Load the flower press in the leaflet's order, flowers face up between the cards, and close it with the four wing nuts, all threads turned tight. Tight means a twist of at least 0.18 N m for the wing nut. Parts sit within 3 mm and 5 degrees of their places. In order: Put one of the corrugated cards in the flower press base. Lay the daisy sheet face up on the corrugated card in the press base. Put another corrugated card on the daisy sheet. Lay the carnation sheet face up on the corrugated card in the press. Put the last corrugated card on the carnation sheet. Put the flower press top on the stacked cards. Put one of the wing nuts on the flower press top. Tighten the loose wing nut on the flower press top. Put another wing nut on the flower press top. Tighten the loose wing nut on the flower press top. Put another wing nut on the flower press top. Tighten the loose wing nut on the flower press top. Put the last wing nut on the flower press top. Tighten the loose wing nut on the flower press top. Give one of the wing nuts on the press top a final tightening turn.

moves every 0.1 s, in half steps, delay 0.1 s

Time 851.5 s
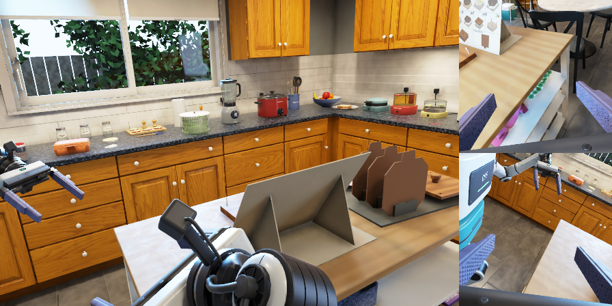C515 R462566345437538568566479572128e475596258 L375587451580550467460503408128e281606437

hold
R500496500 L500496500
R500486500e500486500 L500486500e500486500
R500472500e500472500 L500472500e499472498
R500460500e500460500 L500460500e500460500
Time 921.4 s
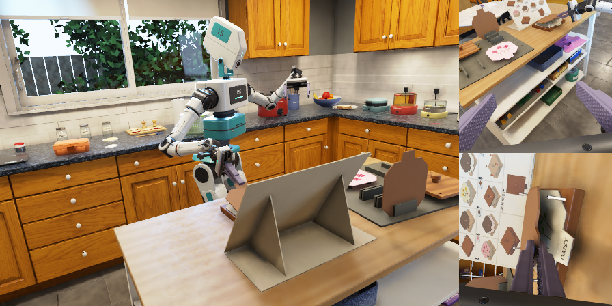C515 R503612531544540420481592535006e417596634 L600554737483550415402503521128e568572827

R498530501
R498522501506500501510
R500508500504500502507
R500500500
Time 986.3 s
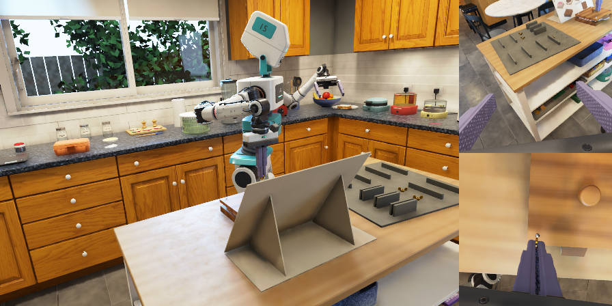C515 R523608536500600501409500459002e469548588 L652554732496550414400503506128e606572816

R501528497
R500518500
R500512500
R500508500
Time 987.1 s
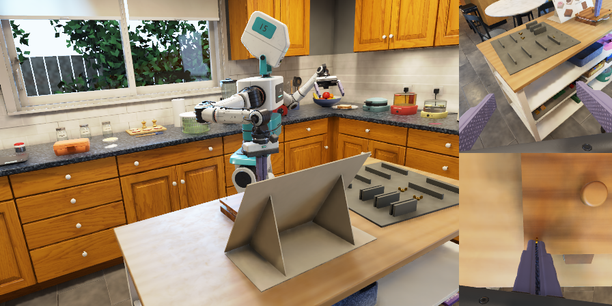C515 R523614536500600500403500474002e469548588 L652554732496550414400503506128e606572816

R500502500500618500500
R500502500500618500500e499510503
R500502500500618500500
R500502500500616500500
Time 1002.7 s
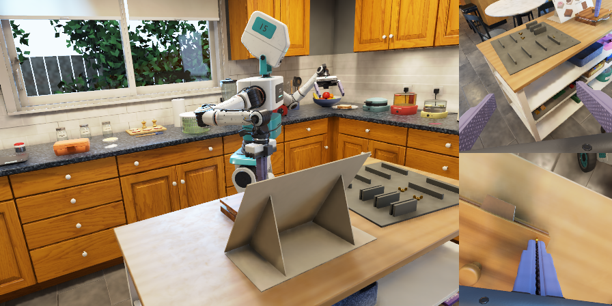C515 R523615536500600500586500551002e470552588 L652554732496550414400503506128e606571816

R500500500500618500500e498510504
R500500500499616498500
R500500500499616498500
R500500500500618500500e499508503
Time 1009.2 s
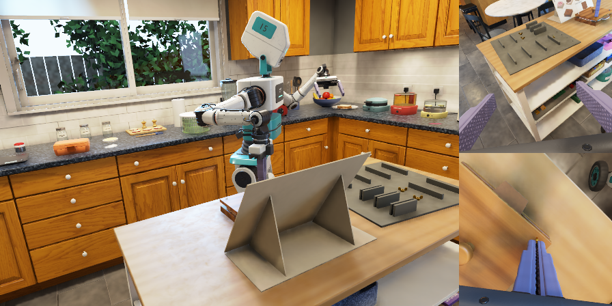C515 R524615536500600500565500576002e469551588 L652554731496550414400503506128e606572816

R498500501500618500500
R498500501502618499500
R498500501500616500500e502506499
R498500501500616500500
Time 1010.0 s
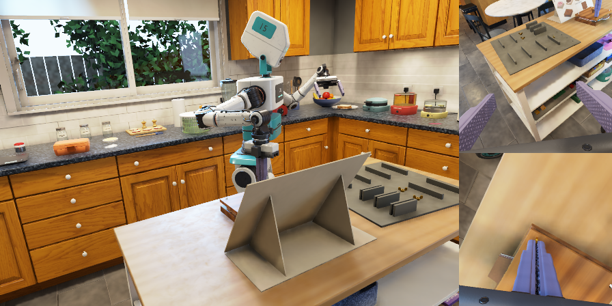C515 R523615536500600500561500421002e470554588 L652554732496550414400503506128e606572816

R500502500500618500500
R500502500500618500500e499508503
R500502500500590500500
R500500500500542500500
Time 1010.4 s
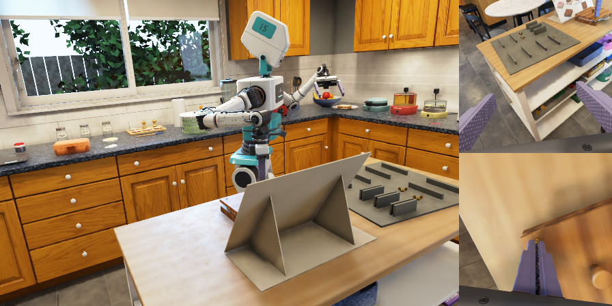C515 R523615536500600500490500401002e470555588 L652554732496550414400503506128e606571816

hold
R500500500500502500500
hold
hold
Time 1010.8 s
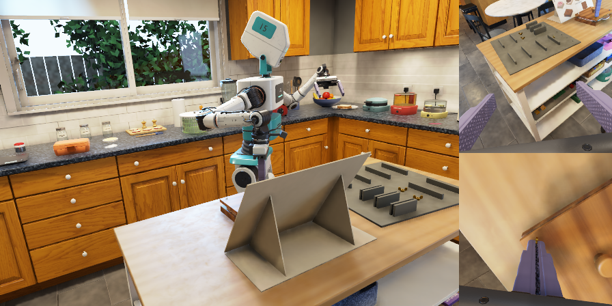C515 R523615536500600500479500402002e470555588 L652554732496550414400503506128e606571816

R500500500500500500538
hold
hold
hold
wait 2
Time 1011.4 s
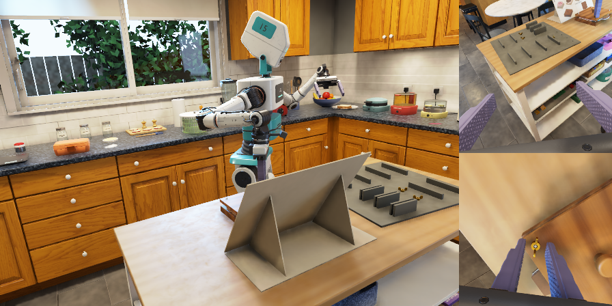C515 R523615536500600500479500402040e470555588 L652554732496550414400503506128e606571816

R500500500500472500500
R500500500500426500500e498498501
R500500500500396500500
R500502500500386500500e497496502
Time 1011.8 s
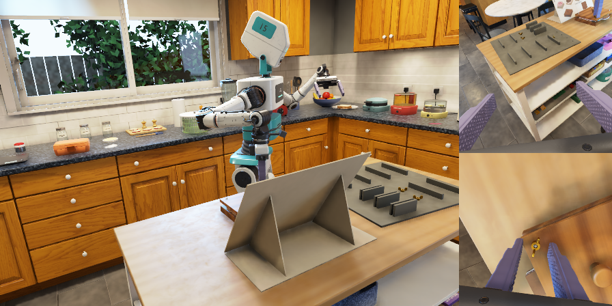C515 R523615536500600500516500401040e470554588 L652554732496550414400503506128e606571816

R500500500500384500500
R500500500500384500500e498498501
R500500500500384500500
R500500500500386500500
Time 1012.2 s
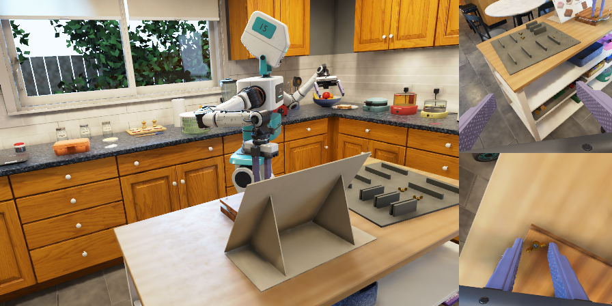C515 R523615536500600500586500449040e470553588 L652554732496550414400503506128e606572816

R500500500500386500500e498496501
R500500500500384500500
R500500500500410500460
R500500500500458500500
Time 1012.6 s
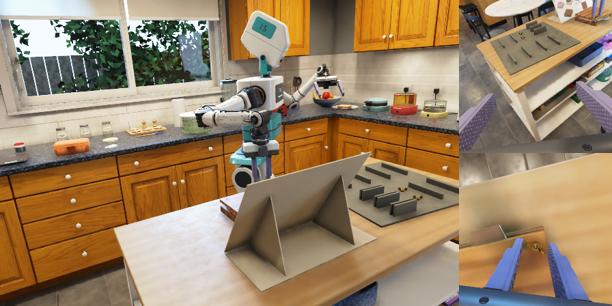C515 R523615536501600500595500531040e469551588 L652554732496550414400503506128e606571816

hold
hold
hold
hold
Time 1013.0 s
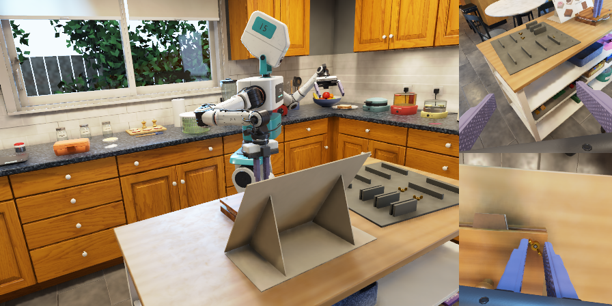C515 R523615536501600500591500541003e469551588 L652554732496550414400503506128e606571816

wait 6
R501500502500498500524
hold
hold
hold
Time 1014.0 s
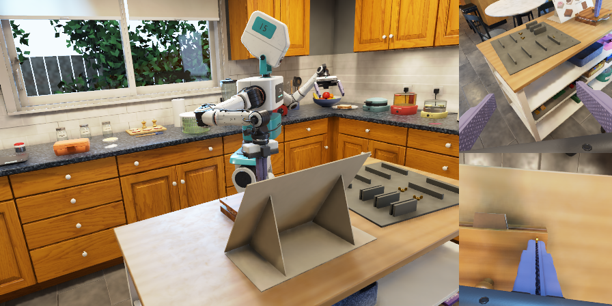C515 R523615536501600500591500541017e469551588 L652554732496550414400503506128e606571816

hold
hold
R499494498
R500480500
R508466502500496500500e507502493
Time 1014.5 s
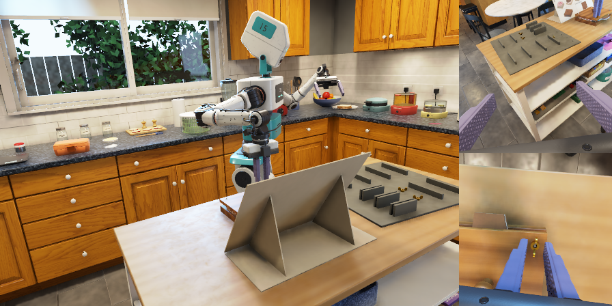C515 R523614536501600500591500541026e469551588 L652554732496550414400503506128e606571816

R525458506500488500500e515500486
R552464512500474500513e526494477
R583486519501458502500
R603504526501446502500
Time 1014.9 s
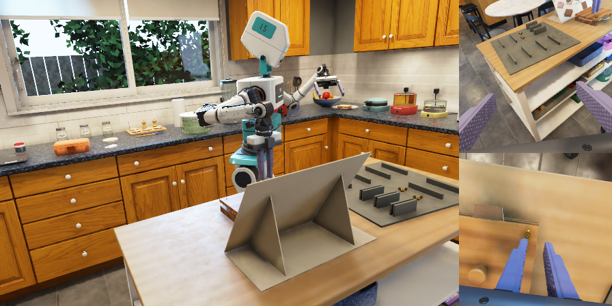C515 R532606538501600500584499554026e475550583 L652554732496550414400503506128e606571816

R612514529500442500500
R615516530499440498500
R618516531499438498500
R618516531500440500500
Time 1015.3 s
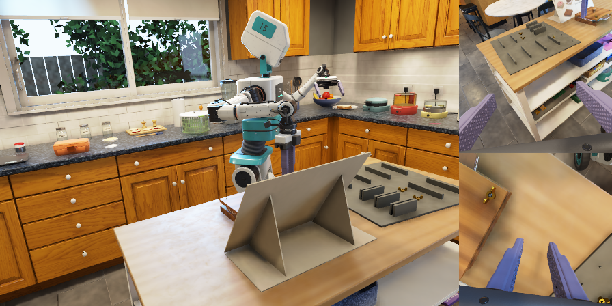C515 R556610544500600500552500585039e490544573 L652554732496550414400503506128e606571816

R617514529502440499500
R617516529501440497500
R617516529499440498500
R614514528499440498500
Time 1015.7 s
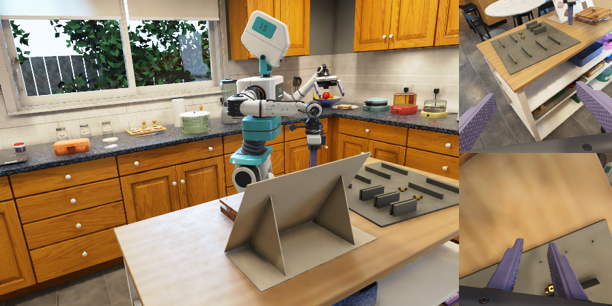C515 R579613550500600501514499599039e507540568 L652554732496550414400503506128e606571816

R611514528501442497500e602486498
R590512524499454498500e585484504
R562506516499468498500e560494505
R533502508499482498500
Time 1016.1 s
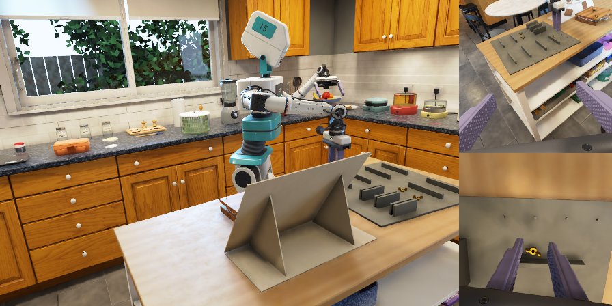C515 R604616556499600500469499595039e532537567 L652554732497550414400503506128e606572816

R513502502
hold
hold
hold
hold
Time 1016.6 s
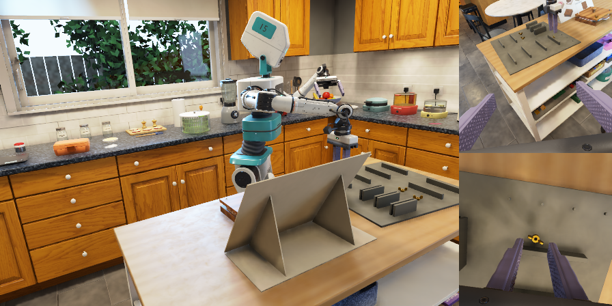C515 R607616556500600500464500593039e534537567 L652554732496550414400503506128e606571816

hold
R497502499
hold
R500508500
R500514500
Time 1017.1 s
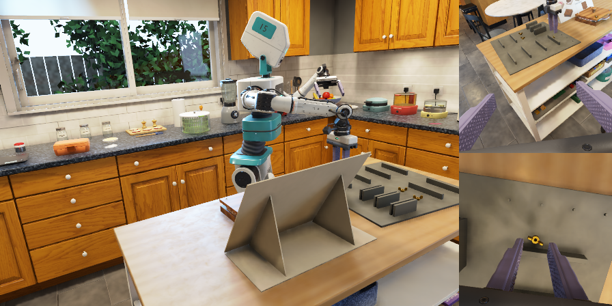C515 R607617556500600500465500594039e533537567 L652554732496550414400503506128e606572816

R500524500
R500532500
R500534500
R500528500
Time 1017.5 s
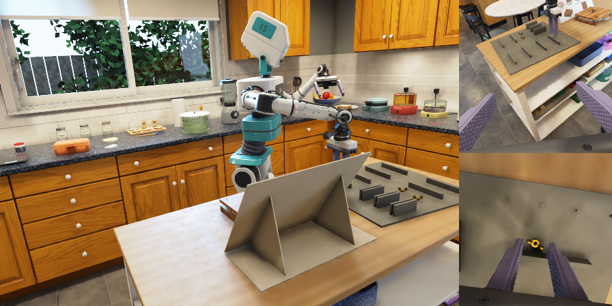C515 R607624556500600500465500594039e534539567 L652554732496550414400503506128e606572816

R500518500
R500510500
R502504499
hold
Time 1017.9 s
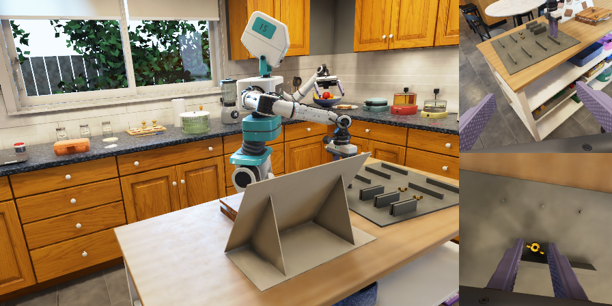C515 R607626556500600500465500594039e535540567 L652554732496550414400503506128e606572816

hold
R500500500500500500497
R500500500500500500496
hold
R500500500500500500497
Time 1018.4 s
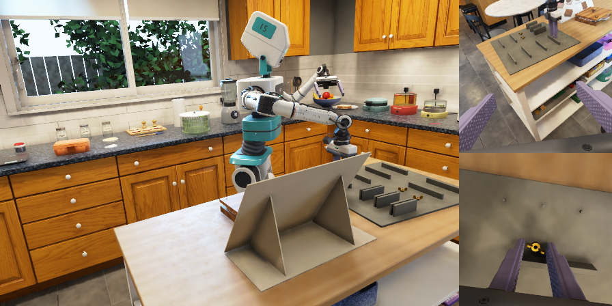C515 R607626556500600500465500593035e535540567 L652554732496550414400503506128e606572816

hold
R500500500500500500497
hold
hold
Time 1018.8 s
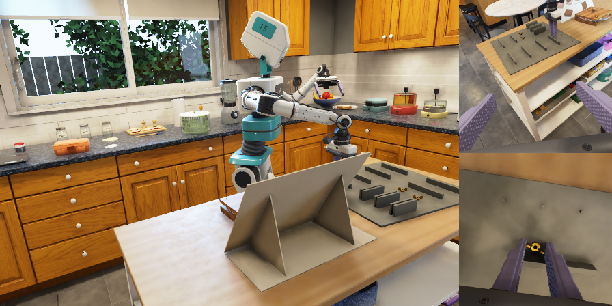C515 R607626556500600500465500593030e535540567 L652554732496550414400503506128e606572816

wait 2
R497498499
R493498497
R488500496
R485500495
R488500496
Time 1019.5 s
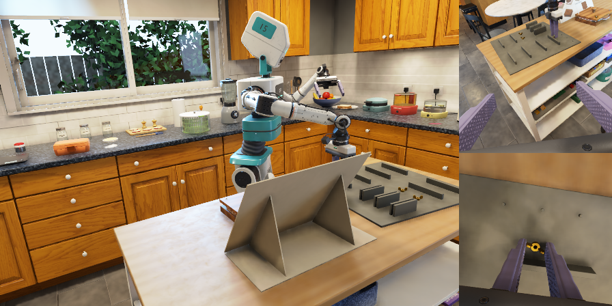C515 R604626556500600500465500593030e532540567 L652554732496550414400503506128e606572816

R493498497502500499508
R496500498
hold
R500500500
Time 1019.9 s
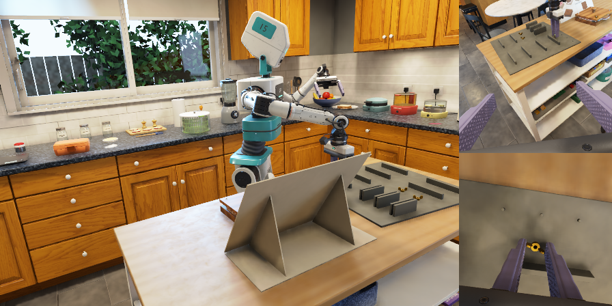C515 R603626555501600501465500594034e531540567 L652554732496550414400503506128e606572816

hold
hold
hold
R500492500
R500482500
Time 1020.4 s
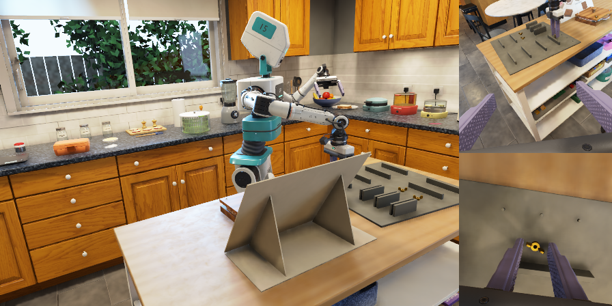C515 R603626555500600501465499593038e531540567 L652554732496550414400503506128e606572816

R500470500
R500464500
R500468500
R500478500
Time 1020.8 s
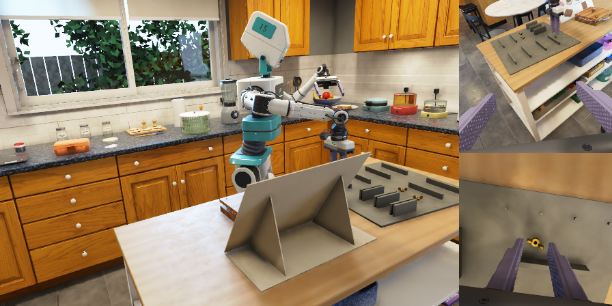C515 R604620555501600501465500593038e530539567 L652554732496550414400503506128e606572816

R500490500
hold
hold
R500500500498486501480e503494501
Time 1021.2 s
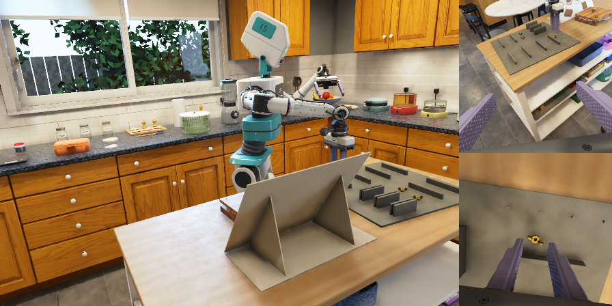C515 R604617555501600501465500593038e530538567 L652554732496550414400503506128e606572816

R498500501498470501500
R501500502500446500500
R500502500500426500500
R502500499500414500500
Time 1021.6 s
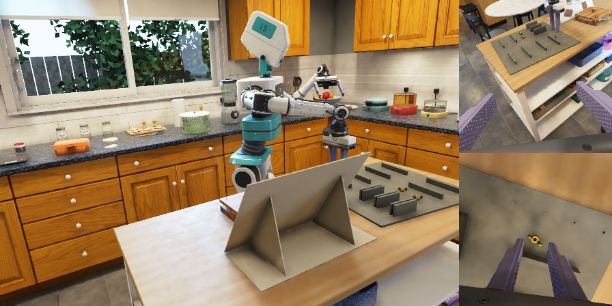C515 R603617555500600500444500583028e530538567 L652554732496550414400503506128e606571816

R500500500498410501500e503496501
R500500500498410501500
R500500500500416500500
R500500500500438500500
